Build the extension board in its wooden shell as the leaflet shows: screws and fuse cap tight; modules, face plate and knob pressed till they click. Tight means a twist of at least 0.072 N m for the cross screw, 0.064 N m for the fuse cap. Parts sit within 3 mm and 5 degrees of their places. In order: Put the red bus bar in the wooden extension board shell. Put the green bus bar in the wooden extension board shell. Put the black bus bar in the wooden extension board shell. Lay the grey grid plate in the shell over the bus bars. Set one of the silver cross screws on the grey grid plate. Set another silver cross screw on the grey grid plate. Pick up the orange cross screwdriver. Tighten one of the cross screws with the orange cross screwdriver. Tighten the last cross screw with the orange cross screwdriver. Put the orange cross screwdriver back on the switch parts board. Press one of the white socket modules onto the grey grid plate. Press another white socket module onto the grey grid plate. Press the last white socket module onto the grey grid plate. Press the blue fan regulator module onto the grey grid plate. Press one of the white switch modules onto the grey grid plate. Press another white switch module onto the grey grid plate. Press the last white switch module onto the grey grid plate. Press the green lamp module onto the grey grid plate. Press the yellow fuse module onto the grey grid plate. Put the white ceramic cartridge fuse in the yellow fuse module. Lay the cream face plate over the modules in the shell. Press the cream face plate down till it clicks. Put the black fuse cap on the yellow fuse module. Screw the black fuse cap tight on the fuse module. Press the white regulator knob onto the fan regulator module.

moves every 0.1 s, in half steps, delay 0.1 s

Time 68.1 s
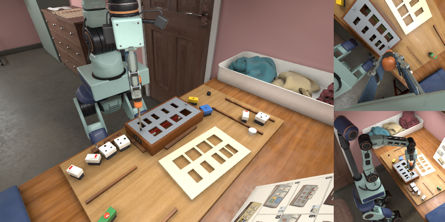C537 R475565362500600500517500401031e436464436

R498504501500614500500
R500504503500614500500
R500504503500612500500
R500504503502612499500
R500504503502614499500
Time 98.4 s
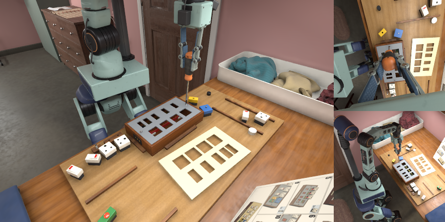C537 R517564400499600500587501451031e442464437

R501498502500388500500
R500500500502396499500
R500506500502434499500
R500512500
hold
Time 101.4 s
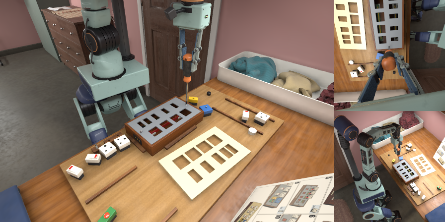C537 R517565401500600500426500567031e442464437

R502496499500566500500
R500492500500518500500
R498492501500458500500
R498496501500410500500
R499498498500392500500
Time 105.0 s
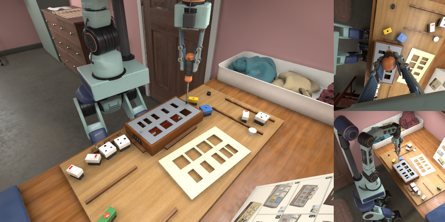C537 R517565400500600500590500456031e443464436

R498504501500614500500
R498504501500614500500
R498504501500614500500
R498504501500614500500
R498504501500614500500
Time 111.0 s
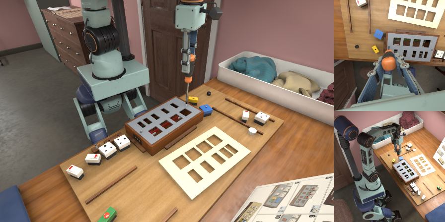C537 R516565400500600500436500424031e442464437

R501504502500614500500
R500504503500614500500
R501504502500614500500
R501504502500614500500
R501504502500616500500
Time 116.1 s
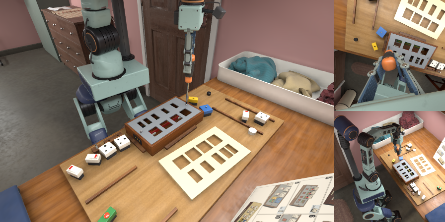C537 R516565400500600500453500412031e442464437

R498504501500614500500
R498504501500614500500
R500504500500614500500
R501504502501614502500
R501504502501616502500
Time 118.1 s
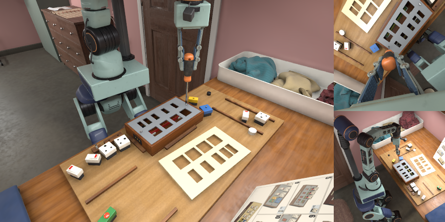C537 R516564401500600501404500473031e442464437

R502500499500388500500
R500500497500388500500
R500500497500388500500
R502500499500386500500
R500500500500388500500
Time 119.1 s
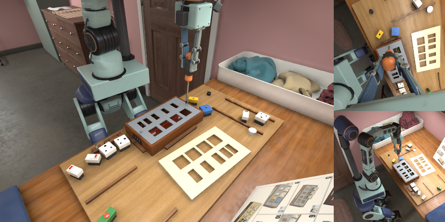C537 R517564400499600500575501434031e442464437

R501500502502388499500
R501500502502390499500
R501500502499394498500
R500506500499434498500
R498510501500478500500
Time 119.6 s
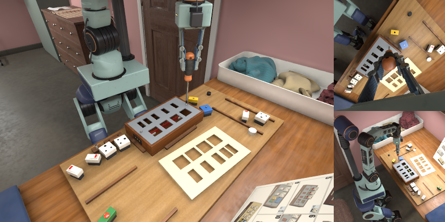C537 R517565401500600500596500528031e442464437

R500508500
hold
R500504500
hold
R500504500500508500500
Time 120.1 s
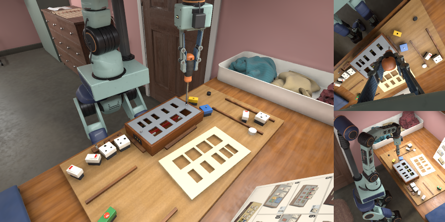C537 R517565401500600500595500532031e443464436

R500504500500548500500
R499504498500592500500
R499504498500610500500
R499504498500614500500
R499504498500614500500
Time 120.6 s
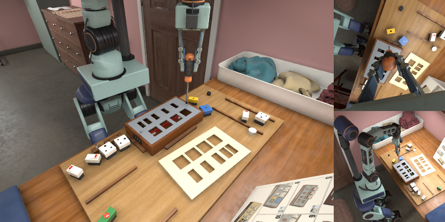C537 R517565400500600500594500466031e443464436

R499504498500610500500
R499504498500590500500
R500504500500570500500
R500504500500562500500
R500504500500560500500
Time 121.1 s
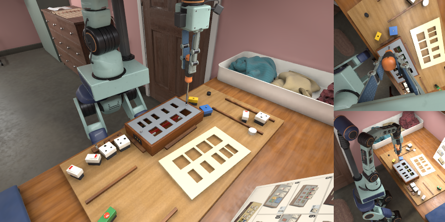C537 R517565400500600500542500409031e442464437

R500504500500558500500
R498504501500558500500
R498504501500560500500
R497504500500560500500
R500504500500558500500
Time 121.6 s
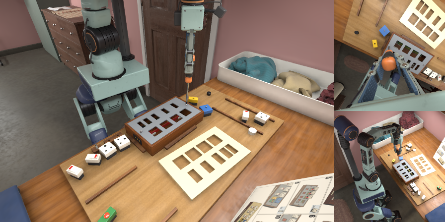C537 R516566400500600500488500401031e442464437

R500504500500558500500
R500504500500560500500
R500504500500560500500
R500504500500560500500
R500504500500558500500
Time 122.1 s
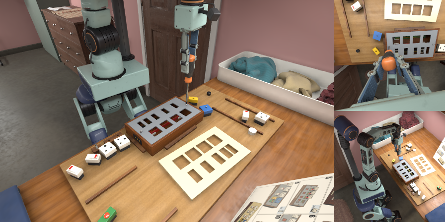C537 R516566401500600500434500425031e442464437

R500504500500558500500
R498504501500560500500
R498504501500560500500
R500504500500558500500
R500500500500490500500
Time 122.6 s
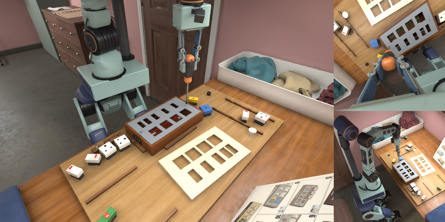C537 R516566401500600500406500465031e442464437

hold
hold
hold
hold
R508484506504498502500
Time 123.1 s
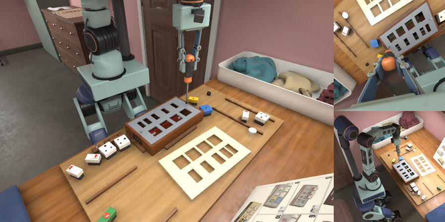C537 R516566401500600500408500461031e442464437

R521472516508494504500
R543476537514490507500
R565488553519484510500
R579496564523480512500
R582502567524480514500
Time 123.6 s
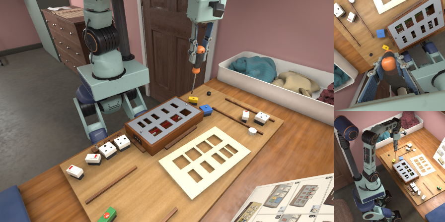C537 R530561412491599514413499450031e455467429

R578520565524480514500
R570542559524480514500
R550560542521482513500
R529568523517484512500
R510556509511490507500
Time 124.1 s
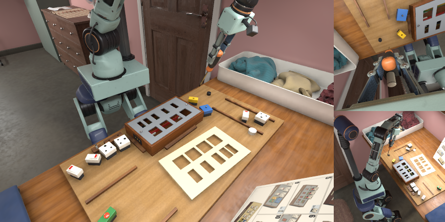C537 R546573425473591530424499435031e482482418

R501540502505496503507
R497528500
R502524496499500498500
R513524484492500494500
R524526475488500489500
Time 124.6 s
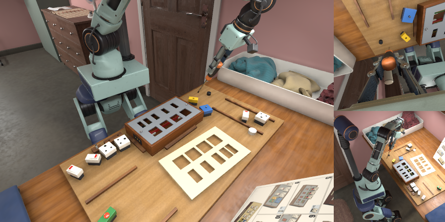C537 R547582424473591530425500434032e485485417

R528528471487500487500
R527532470486500486500
R524532472486500486500
R522532474484500487500
R522536476484500487500
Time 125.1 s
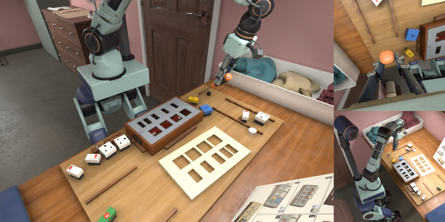C537 R554590417484597518425500434032e486485417

R521538478484500487500
R517540480486500486500
R516542482486500486500
R516544484486500486500
R513544487484500487500
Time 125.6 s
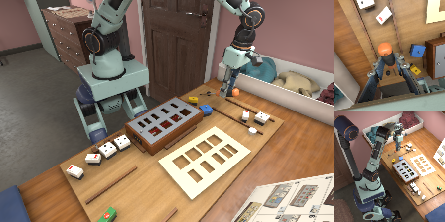C537 R559601412495600506425500434032e487485419

R509544490
R508542491497500497500
R505528493499500498500
hold
hold
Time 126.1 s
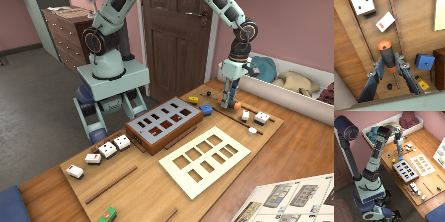C537 R561611409499600500425500434031e491488420

hold
hold
R502504499
R502508499
R502512499
R503512500
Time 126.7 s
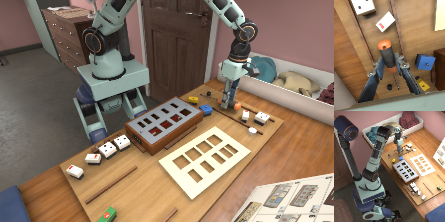C537 R561612409499600500425500433031e491489419

R501512502
R500510500
hold
hold
R500500500499498498512
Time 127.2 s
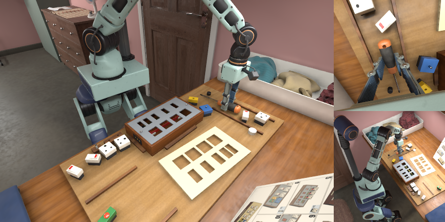C537 R561614409499600500425500434031e492490419

hold
hold
hold
hold
hold
R500476500
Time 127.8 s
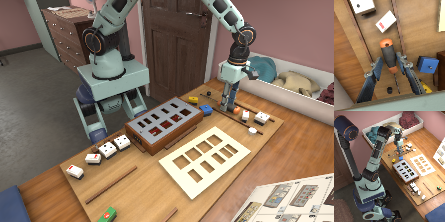C537 R561614409500600500426500433043e492489419

R503452497
R523440481
R546446459501500502511
R568468438
R582488427
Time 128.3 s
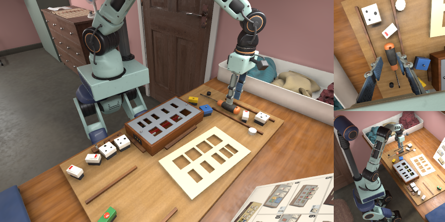C537 R566602405500600500426500433044e491488419

R582498427
R571502438
R551502455
R533502470
R518502485
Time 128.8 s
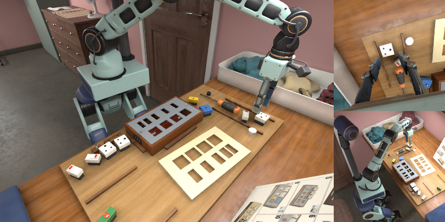C537 R586601387499600501426499433054e505510410

hold
hold
hold
R501508502
R501520502
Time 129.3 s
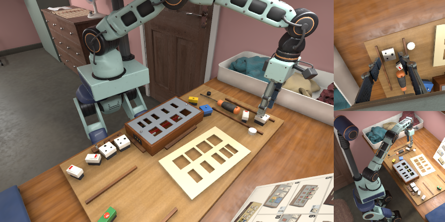C537 R588601386499600500426500433054e506511410

R501530502
R500534500
R500530500
R500520500
R502508499
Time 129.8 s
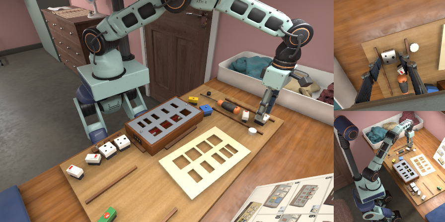C537 R588609386499600500426499433054e507513410

hold
hold
R500500500499500498460
R500500500499500498460
R498500501500500500460
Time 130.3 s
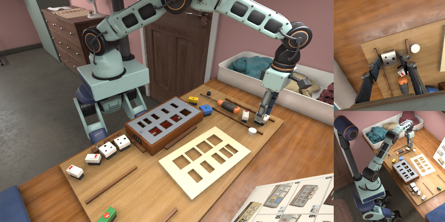C537 R588609386500600500426500433052e507513410

R500500500500500500460
R500500500502500499490
R500500500502500499490
R500500500500500500490
hold
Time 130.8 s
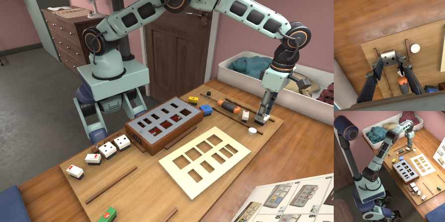C537 R588609386500600500426500433039e507513410

hold
hold
hold
R500476500500494500500
R494452499500484500500
R472430500500466500500
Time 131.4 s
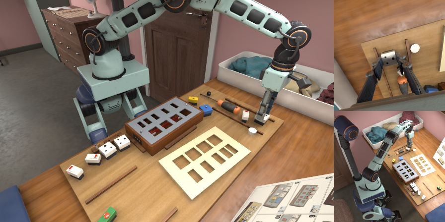C537 R588606386500600500428500430039e506510410

R444426502500448500500
R414444503501440502500
R390472505501436502500
R379490504500434503500
R380496506500434503500
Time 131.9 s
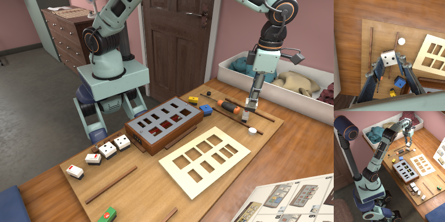C537 R570593387501600500467500406039e489491409

R380502506501432504500
R377502506501432504500
R380500506501434502500e414456509
R382502505501436502500
R390506503500440503500
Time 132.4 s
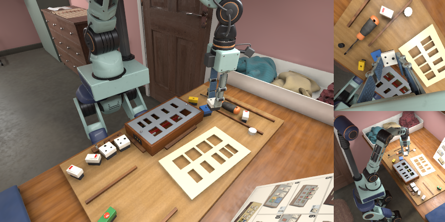C537 R537592388501600500530499405039e465475411

R410510504501450504500
R437514503501462504500
R464516501501476502500
R484512500500488500500
hold
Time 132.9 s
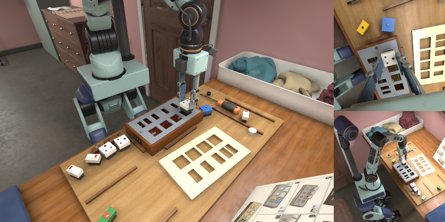C537 R515595389500600500567500426039e452469416

hold
hold
R502504499
R503510500
R501514502
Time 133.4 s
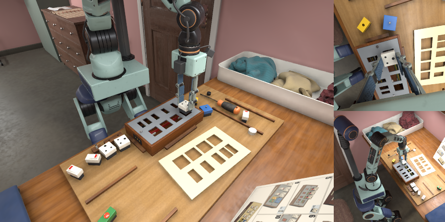C537 R515596389500600500568500427039e452470415

R500516500
R500510500
hold
hold
R500510500
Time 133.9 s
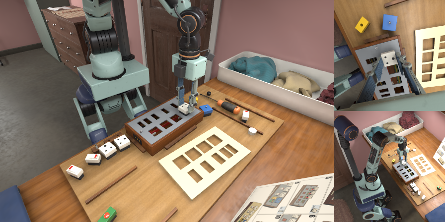C537 R515599389500600500568500426039e453470414

R500520500
R500520500
R500514500
R502516499
R500518500
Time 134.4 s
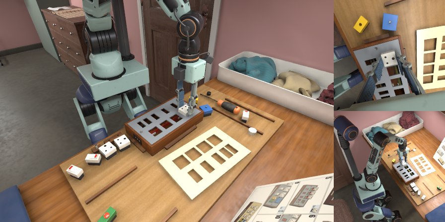C537 R515601389500600500568500426039e455471412

hold
hold
R501510502
R501504502
R501502502
hold
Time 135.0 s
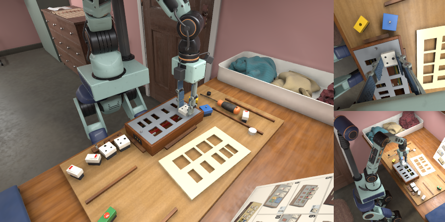C537 R515601389500600500568500427039e454471413

hold
R500500500
hold
hold
hold
R500500500500500500510
R500500500500500500507
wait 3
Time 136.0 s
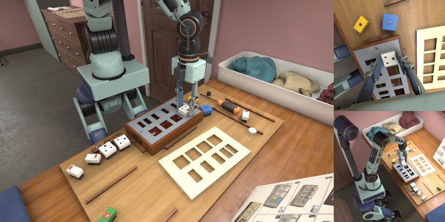C537 R515601389500600500568500427046e454471413

hold
R497480500
R489460493500502500508
R457462476
R425480456501504502500
R404492444501504502500
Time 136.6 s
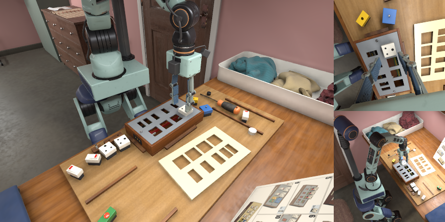C537 R506594384500600500566500425054e447468419

R399498441500504500500
R398500439500504500500
R398500439500504503500
R396500441500504503500
R397502442498504501500
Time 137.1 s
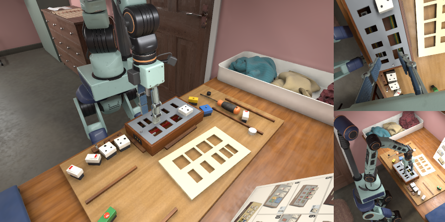C537 R477594367501600501564500423054e439466422

R408508446498504501500
R423516455500504503500
R452522470
R473524483498502501500
R491514495
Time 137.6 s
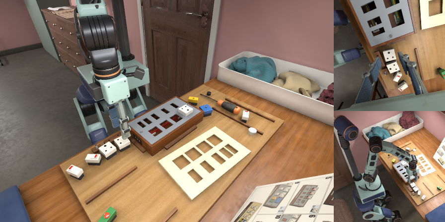C537 R460598357501600501561500421054e436467416

hold
R500500500
hold
R500502500
R501512502
R501524502
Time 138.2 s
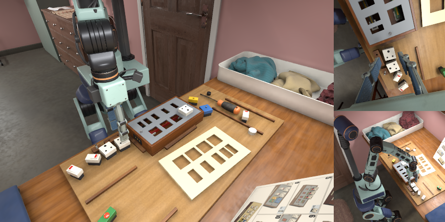C537 R459599357500600500561500421054e436468415

R503536500
R502540499500502500500
R500534500
R500522500
R500510500
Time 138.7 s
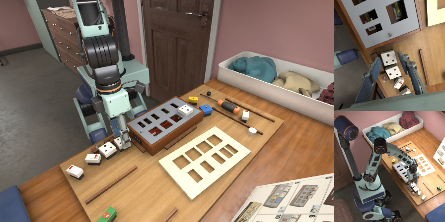C537 R460608357500600501560501420054e436470408

hold
hold
R500500500500500500460
R500500500500500500460
R500500500500500500460
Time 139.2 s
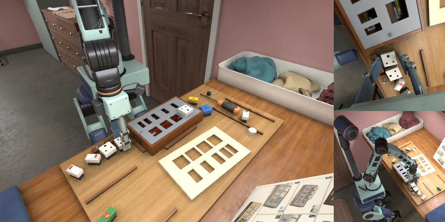C537 R460609357500600500560500420043e436471407

R500500500500500500460
R500500500500500500490
R500500500500500500490
R500500500500500500490
hold
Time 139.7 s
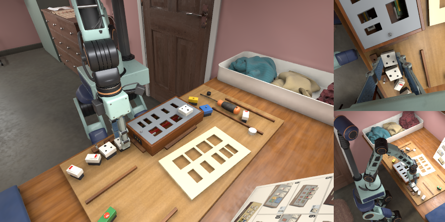C537 R460609357500600500560500420039e436471407

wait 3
R500478500
R501454502
R505434503500510500500
R512428505500524500500
R534446513500544500500
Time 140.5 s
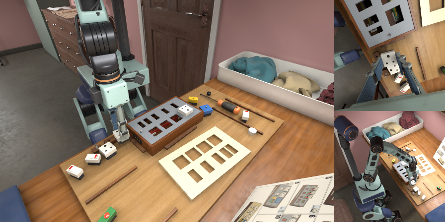C537 R460598357500600500556500417039e436468415

R555472522501562502500
R566490526503570500500
R564496527502570499500
R564498527499572498500
R567500528499572498500
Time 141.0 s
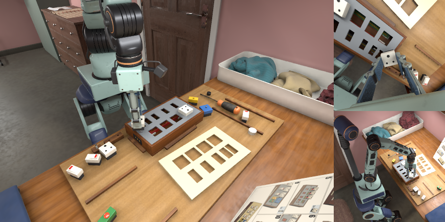C537 R478592365499600500492500400039e440466422

R567502528502572499500
R564504524502570499500
R558508522500564500500
R548512520499556498500
R533514514500542497500
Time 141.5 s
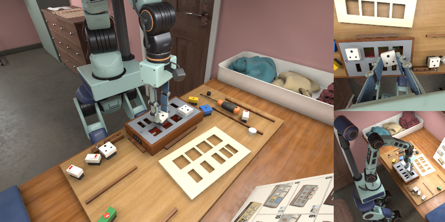C537 R494594371499600500435499424039e446468419

R516514507500526497500
R507508502502512499500
R501502502500504500500
hold
hold
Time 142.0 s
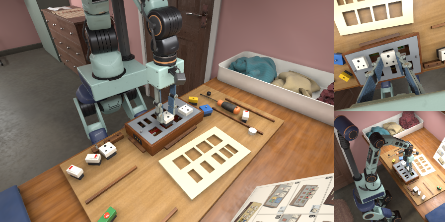C537 R496596372500600500426500433039e448468418

R502504499
R502510499
R500516500
R500516500
R500510500
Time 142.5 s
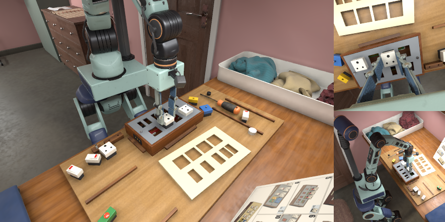C537 R496598372500600500426500432039e448469417

R500504500
hold
hold
R500510500
R500520500
R500520500
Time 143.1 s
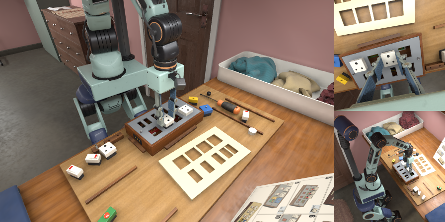C537 R496601372500600500426500432039e450470414

R500512500
R500514500
R500516500
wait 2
R500510500
R500502500
